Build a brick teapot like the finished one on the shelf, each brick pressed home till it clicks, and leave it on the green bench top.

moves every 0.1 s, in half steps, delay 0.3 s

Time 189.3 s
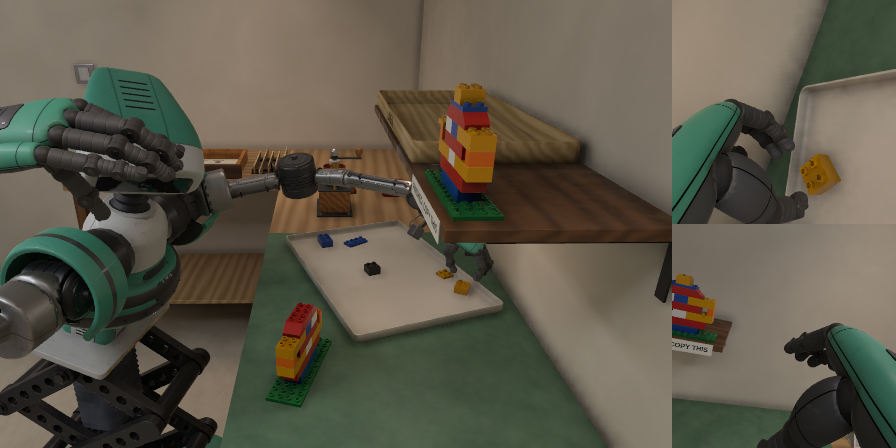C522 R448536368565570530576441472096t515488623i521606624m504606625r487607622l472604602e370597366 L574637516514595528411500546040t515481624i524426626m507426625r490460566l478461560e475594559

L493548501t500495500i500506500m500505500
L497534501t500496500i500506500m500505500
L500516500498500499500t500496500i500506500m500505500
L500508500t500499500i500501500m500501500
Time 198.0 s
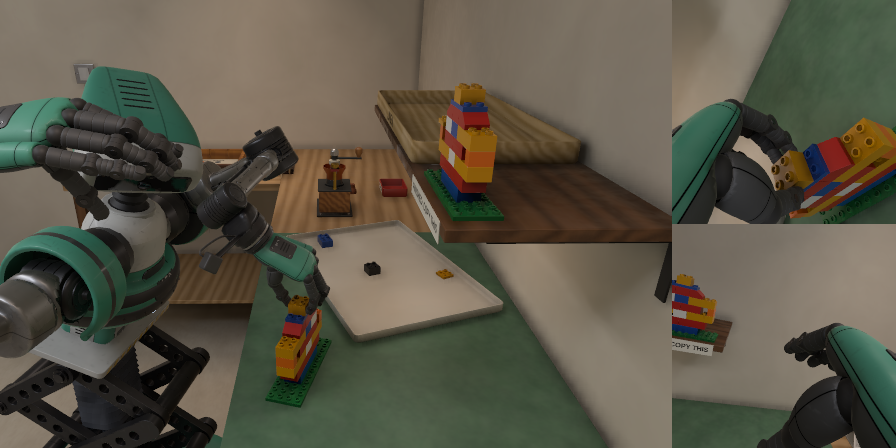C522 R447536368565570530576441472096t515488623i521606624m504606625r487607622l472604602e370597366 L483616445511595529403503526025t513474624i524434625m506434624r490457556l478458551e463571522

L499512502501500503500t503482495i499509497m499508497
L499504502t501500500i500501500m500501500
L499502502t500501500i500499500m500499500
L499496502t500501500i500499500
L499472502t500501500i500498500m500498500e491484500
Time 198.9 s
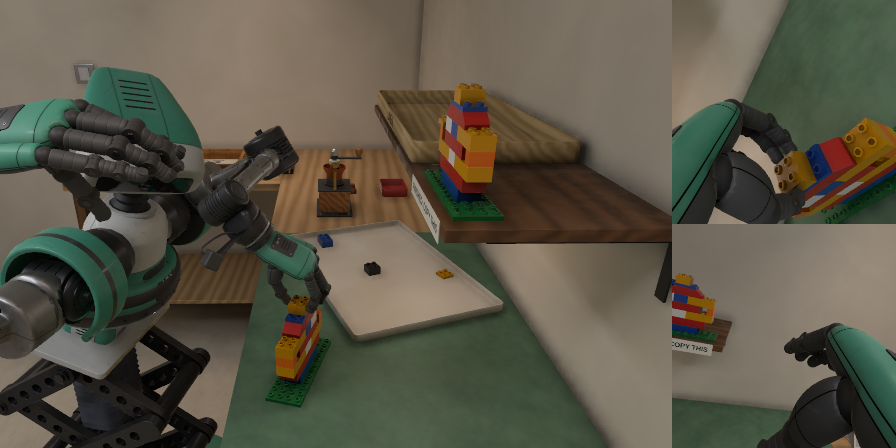C522 R448536368565570530576441472096t515488623i521606624m504606625r487607622l472604602e371597366 L483615445510595529403502526030t513477624i524432625m506432625r490457556l478458551e463570523

L594522598488482492500r500501504l501501503
L597536601489482491500t501499500e524520597
L596536598490480489500r500500502l500500502e516520591
L594534598490480489500e511524582
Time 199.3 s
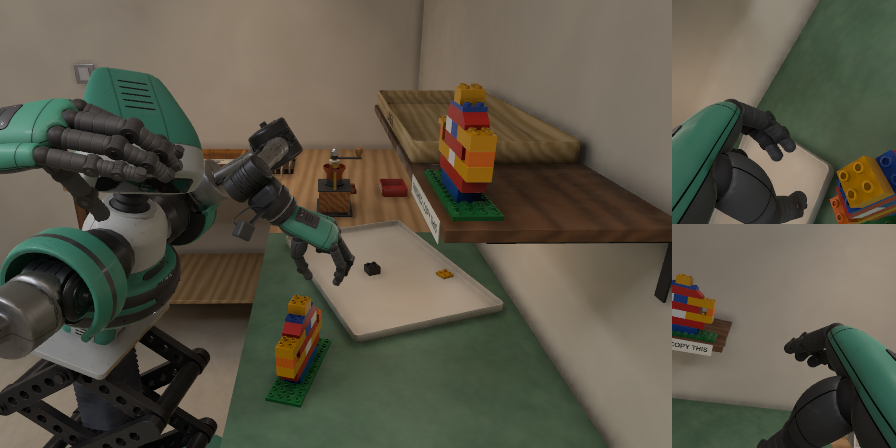C522 R448536368565570530576441472096t515488623i521606624m504606625r487607622l472604602e371597366 L495608458511596525402507518038t514480624i524427625m506428625r490459561l478460555e465568533

L594536598492480490500r500500502e507530580
L596538598492480490500r500500502l501500502e504532572
L596536598492480488500e500530568
L596532598492480488500r500500502e498532563
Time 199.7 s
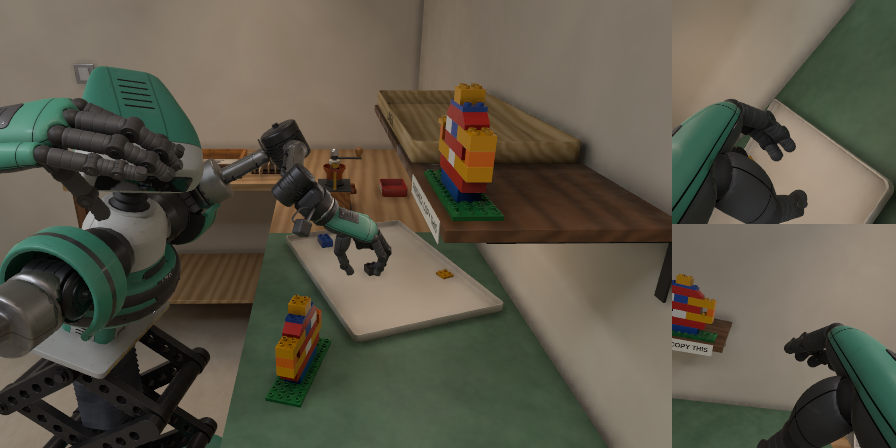C522 R448536368565570530576441472096t515488623i521606624m504606625r487607622l472604602e370597366 L514615478515597519401515503037t515479624i524427625m506428625r490459563l478461558e468573552

L593532599492480488500r500501501e496528553
L594532598493480486500
L596530598493480486500
L596532598493478486500
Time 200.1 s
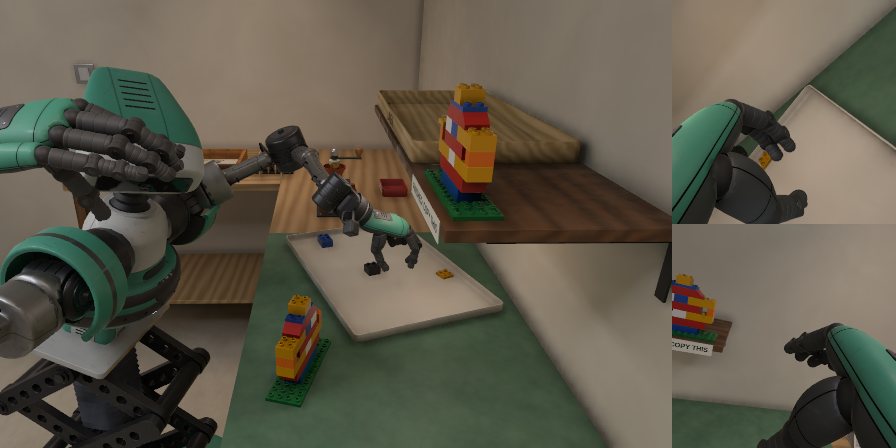C522 R448536368565570530576441472096t515488623i521606624m504606625r487607622l472604602e370597366 L534623498520597516403522488037t515479624i524427625m506428625r490459566l479461559e469579566

L596530598493478486500e499526522
L593530595494480484500
L587526588496480485500
L571526572497484488500
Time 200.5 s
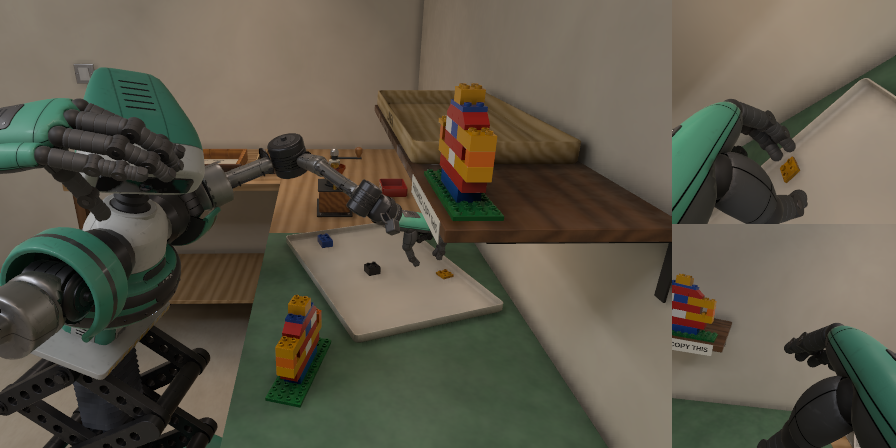C522 R448536368565570530576441472096t515488623i521606624m504606625r487607622l472604602e371597366 L553629519526595515408530473037t515479624i524427625m506428625r490460566l479461559e468586574

L555520553498488490500
L529512528
L509504509
L501498498
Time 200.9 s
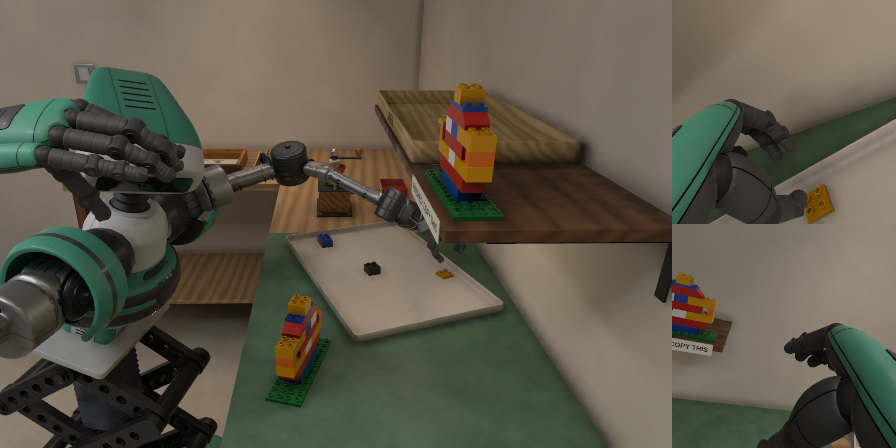C522 R448536368565570530576441472096t515488623i521606624m504606625r487607622l472604602e370597366 L569635536532593516415536461037t515479624i524427625m506428625r490460566l479461559e469591575

hold
hold
hold
L499518502498498499500e501500498
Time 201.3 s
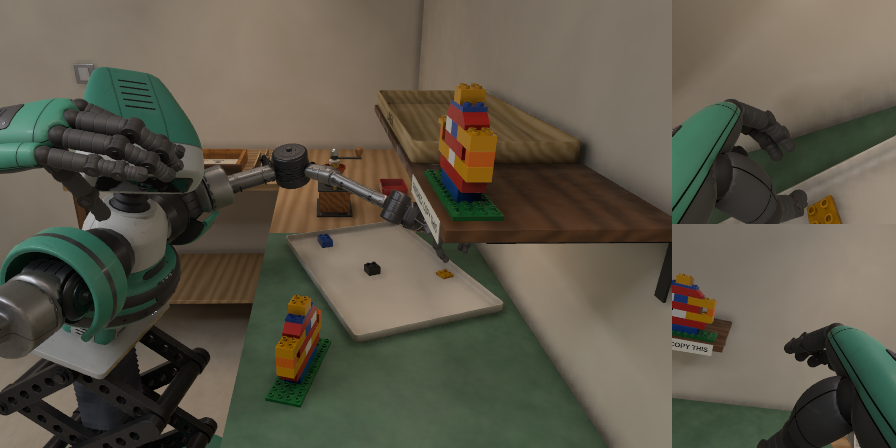C522 R448536368565570530576441472096t515488623i521606624m504606625r487607622l472604602e371597366 L572636538533593517417537460037t515479624i524427625m506428625r490460566l479461559e469593575

L498534504
L498538504
L499528502
L500520500
L497512501
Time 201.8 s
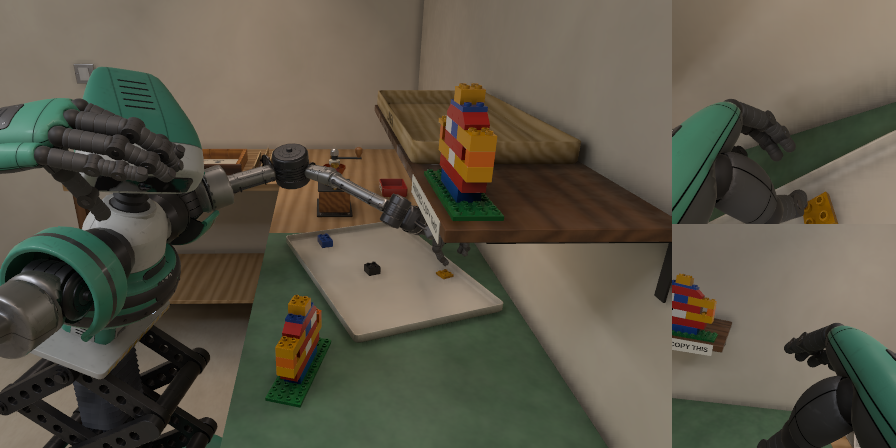C522 R448536368565570530576441472096t515488623i521606624m504606625r487607622l472604602e370597366 L572639538534593516417537459037t515479624i524427625m506428625r490460566l479461559e470593575

L488504503
L477504507
L471502511
L471502511t499504501
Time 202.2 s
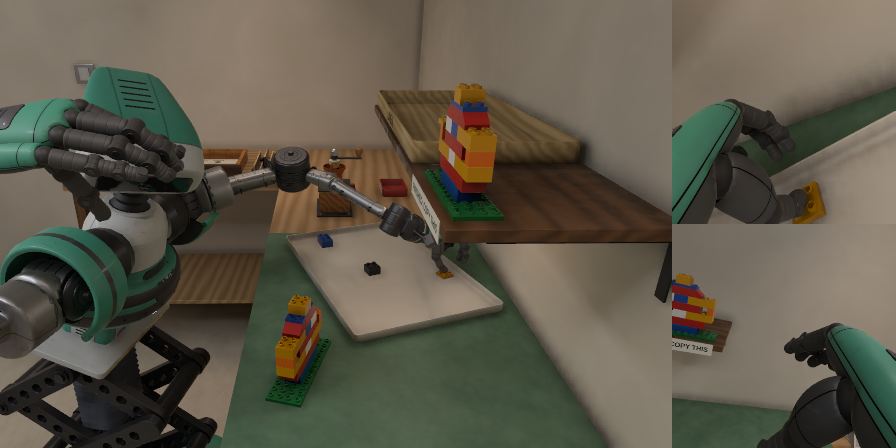C522 R448536368565570530576441472096t515488623i521606624m504606625r487607622l472604602e370597366 L572643539534593516417537459036t515478624i524427625m506428625r490460566l479461559e470595575

L481502507
L492502503t499505501
L499498502t499505501
L499494502t499506501
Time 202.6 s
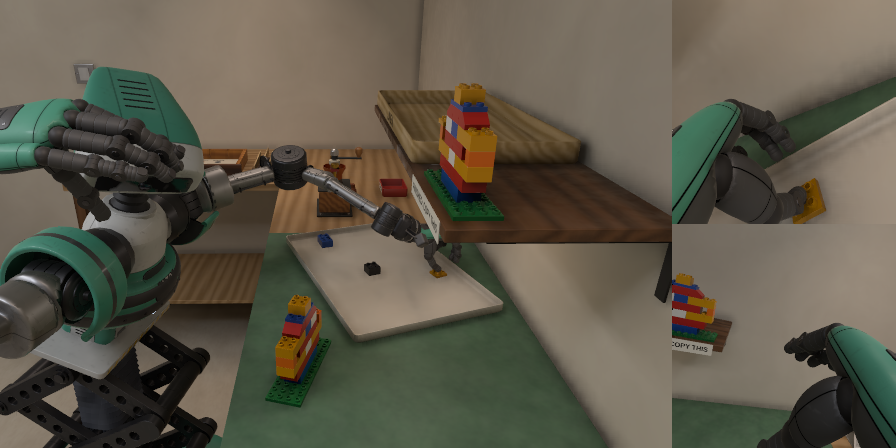C522 R448536368565570530576441472096t515488623i521606624m504606625r487607622l472604602e370597366 L567644540534593516417538458034t515477624i524427625m506428625r490460566l479461559e468595580

L499486502
L499480502
L500484500t500499500
Lt500497499e498492499
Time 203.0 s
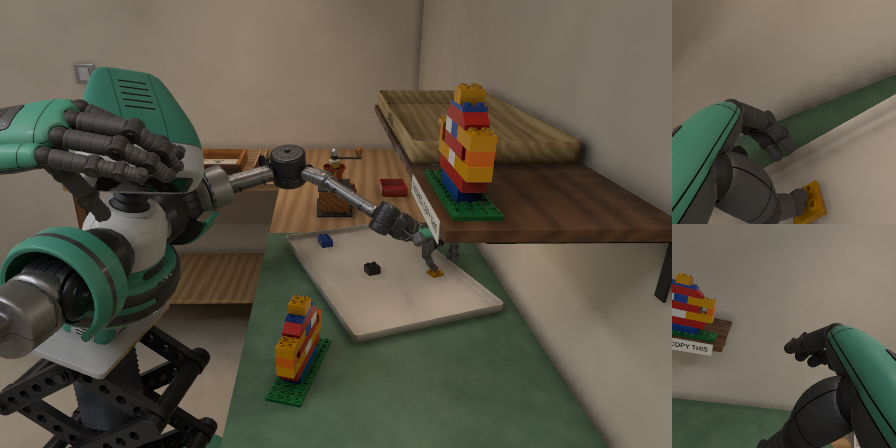C522 R448536368565570530576441472096t515488623i521606624m504606625r487607622l472604602e370597366 L566643540534593516417537459037t515479625i524427625m506428625r490460566l479461559e467595580

hold
hold
hold
L500482500
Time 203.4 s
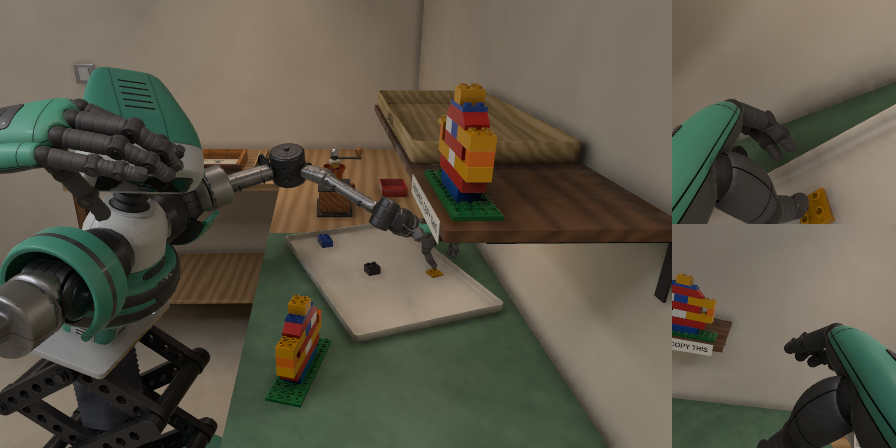C522 R448536368565570530576441472096t515488623i521606624m504606625r487607622l472604602e370597366 L566641541534593516417537458039t515481625i524427625m506428625r490460566l479461559e467594580

L498464499
L493450497
L485448495
L476456491
